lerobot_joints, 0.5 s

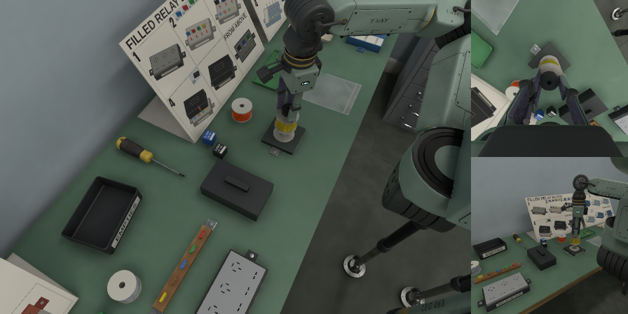R joints 90 105 -64 128 -62 100 -1, 531 -119 118, 0 0 -100, -71 70 0, 32. Torso joints 509. Base. Camera 403 373 694, 26 -46 -85, -88 -48 -1
{"j1.pos": 90.0, "j2.pos": 105.1, "j3.pos": -64.0, "j4.pos": 128.4, "j5.pos": -61.6, "j6.pos": 99.6, "j7.pos": -1.1, "grip.pos": 26, "t1.pos": 509.1, "forward.pos": 0.0, "left.pos": 0.0, "turn_left.pos": 0.0}

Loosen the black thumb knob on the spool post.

{"j1.pos": 89.8, "j2.pos": 104.3, "j3.pos": -63.8, "j4.pos": 128.5, "j5.pos": -61.9, "j6.pos": 100.3, "j7.pos": -59.2, "grip.pos": 18, "t1.pos": 510.1, "forward.pos": 0.1, "left.pos": 0.0, "turn_left.pos": 0.0}
